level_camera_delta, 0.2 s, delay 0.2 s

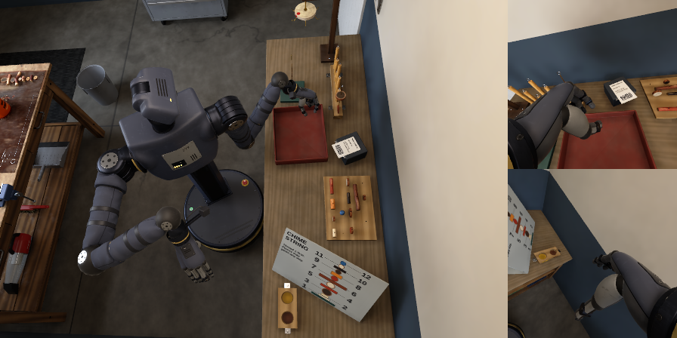R -303 1161 173, 0 100 0, 43 0 -90, 96, tips 15 -12 123, 21 106 124, 4 106 125, -13 107 122, -28 104 102. L 96 1402 856, 13 91 -40, -95 0 -32, 17, tips 15 -24 124, 15 -69 126, 6 -43 74, -10 -40 66, -22 -39 60. Camera 2424, -11 92 38, 99 12 0

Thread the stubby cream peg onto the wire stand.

R500500500 L547500410500506500499t500500500i500500500m500499500r500500500l500500499
